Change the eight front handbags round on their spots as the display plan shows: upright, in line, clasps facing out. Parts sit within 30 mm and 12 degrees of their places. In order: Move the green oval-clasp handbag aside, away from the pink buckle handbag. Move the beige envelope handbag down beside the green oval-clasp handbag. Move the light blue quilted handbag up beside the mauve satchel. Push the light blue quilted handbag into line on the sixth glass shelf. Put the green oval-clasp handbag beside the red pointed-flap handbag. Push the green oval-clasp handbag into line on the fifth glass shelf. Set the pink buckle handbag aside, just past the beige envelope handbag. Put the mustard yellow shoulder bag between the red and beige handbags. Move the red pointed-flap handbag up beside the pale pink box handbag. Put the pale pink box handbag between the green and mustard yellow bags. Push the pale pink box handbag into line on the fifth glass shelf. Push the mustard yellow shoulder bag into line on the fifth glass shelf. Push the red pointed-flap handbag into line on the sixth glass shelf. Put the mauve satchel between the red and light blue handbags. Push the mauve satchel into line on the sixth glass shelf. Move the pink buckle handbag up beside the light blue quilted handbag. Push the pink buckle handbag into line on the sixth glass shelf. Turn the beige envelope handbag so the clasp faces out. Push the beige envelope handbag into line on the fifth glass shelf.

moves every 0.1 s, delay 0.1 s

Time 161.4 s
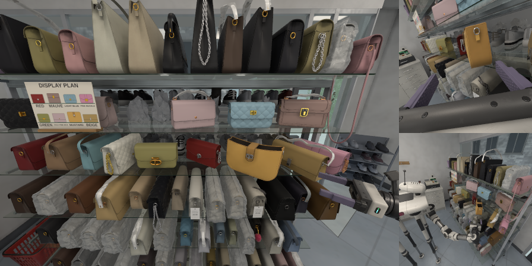C517 R603576356422500562562500578110e580618277 E500517

B500506500
B500513500
B500520500
B500526500
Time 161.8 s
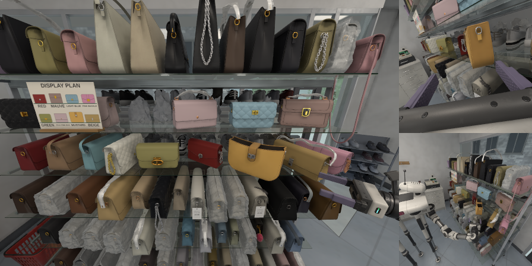C517 R603576356422500562562500578110e579618277 E500517

B500531499
B500535499
B500539499
B500541500
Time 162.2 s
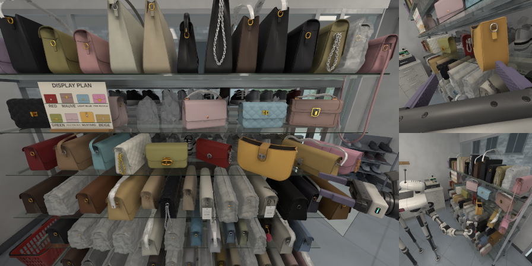C517 R603576356422500562562500578110e581618277 E500517

B500542500
B500542500
B500541499
B500539499
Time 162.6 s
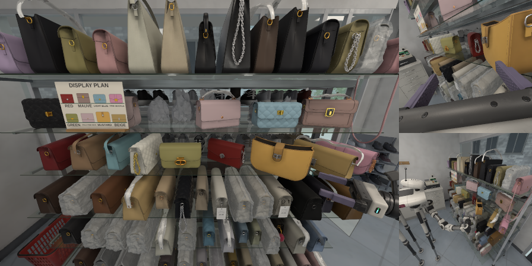C517 R603576356422500562562500578110e580618277 E500517

B500536499
B500531500
B500525500
B500520500
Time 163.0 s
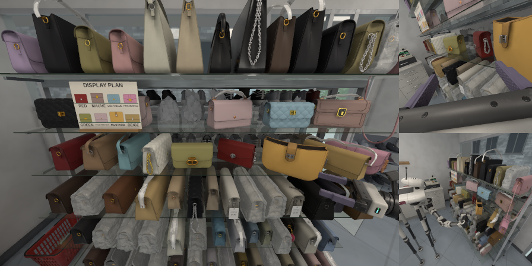C517 R603576356422500562562500578110e580618277 E500517

B500514500
hold
hold
hold
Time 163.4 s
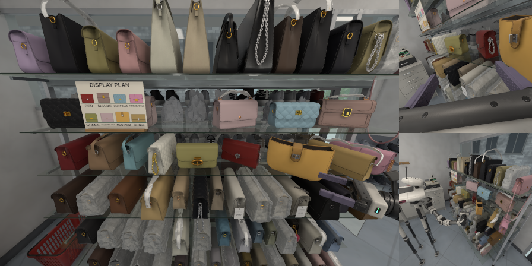C517 R603576356422500562562500578110e580618277 E500517

hold
hold
hold
hold
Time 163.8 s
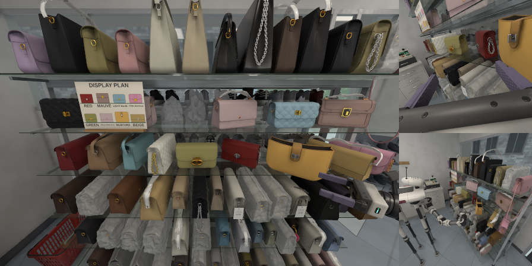C517 R603576356422500562562500578110e580618277 E500517

hold
hold
R489501511500507500500
R478503522500514500500
R472504526500518500500
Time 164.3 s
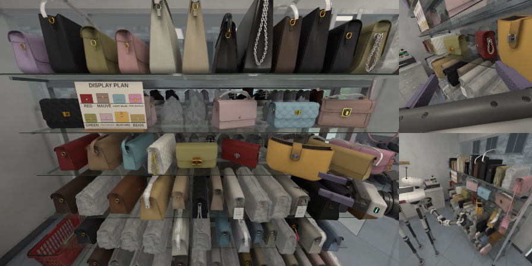C517 R600577359426500567567500574110e577625276 E500517

R472502525500518500500
R473502525500518500500
R473503525500517500500
R473503525500517500500
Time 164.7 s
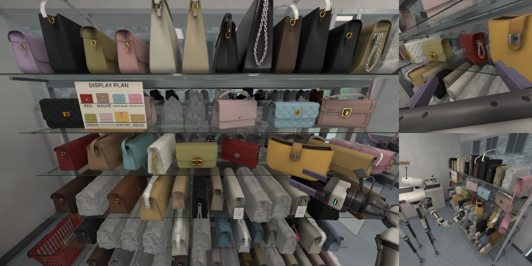C517 R588578370446500584584500554110e569640274 E500517

R473503525500517500500
R473503524500517500500
R474503524500518500500
R474502524500518500500
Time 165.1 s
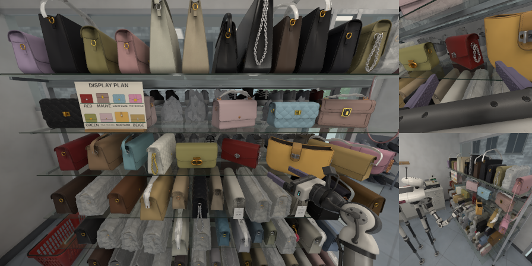C517 R578579378465501594594500535110e564647274 E500517

R473502523500517500500
R474503523501517500500
R474503523500518500500
R474503523500518500500
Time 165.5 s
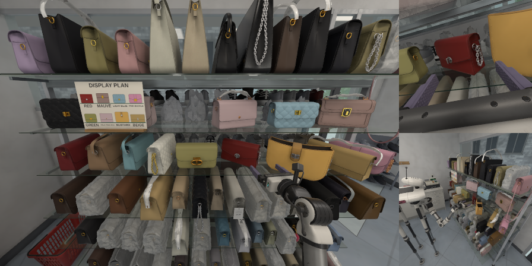C517 R567580388489500599599500511110e557653277 E500517

R476502520500517500500
R485502513500511500500
hold
R501500500
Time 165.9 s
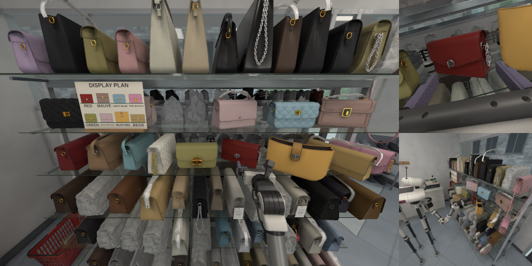C517 R557581396511500599599500489110e549656285 E500517

hold
R500500502
R503500511
R506500521500500499500
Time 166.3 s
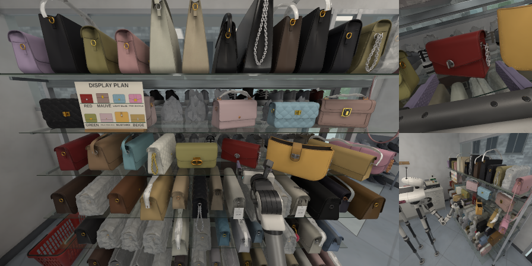C517 R557581396512500599599500488110e549656286 E500517

R506501525
R504501524
R503500522
R502500520
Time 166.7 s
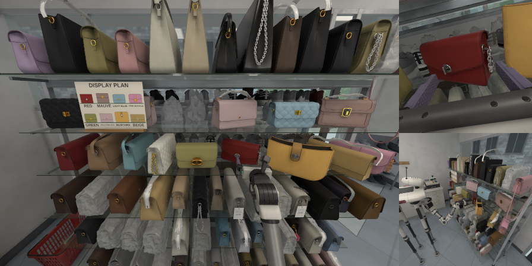C517 R559581407512500599599500488110e550651291 E500517

R502500519
R501500518
R499500511
R496500503
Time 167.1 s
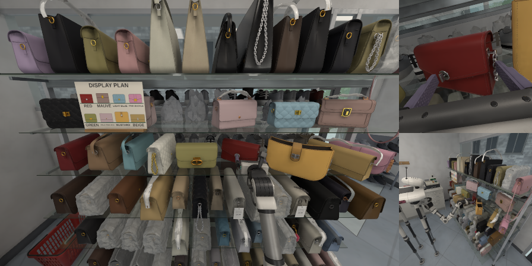C517 R559581414512500599599500488110e550649294 E500517

R490500497500499500500
R484500494500498500500
R480501492500497500500
R478501493500496500500
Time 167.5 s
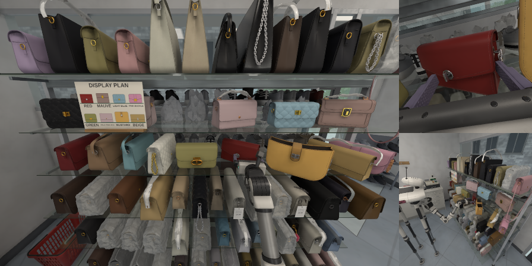C517 R555581413510499599599500490110e548650294 E500517

R477500493500495500500
R480500492500493500500
R492500483500490500500
R505500475500488500500
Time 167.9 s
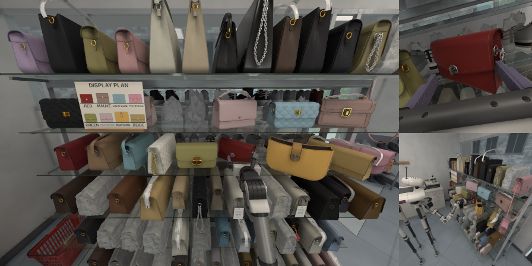C517 R547581409502500600600499498110e548652292 E500517

R516498480501486500500
R519497492502484501500
R521496501503484501500
R521496504503484501500
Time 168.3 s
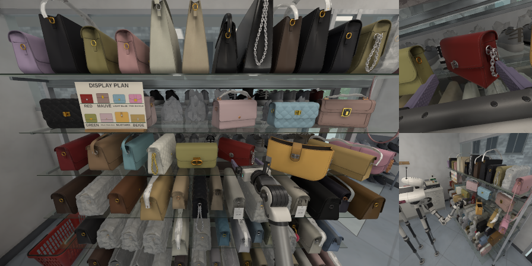C517 R553580403482498598598500518110e555650286 E500517

R521496505503484501500
R519496505503486501500
R512497503503491501500
hold
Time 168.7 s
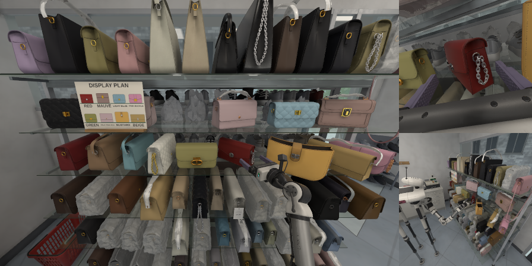C517 R561579405462493592592500538110e560643287 E500517

hold
hold
R500500500
hold
